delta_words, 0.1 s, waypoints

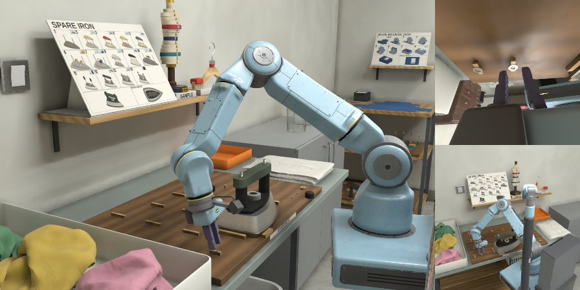R -11 463 1004, 25 96 -9, 33 0 94, 23. Base. Camera 513, 0 22 98, 100 0 0

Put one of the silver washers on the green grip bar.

R right 1 down 9 away 1
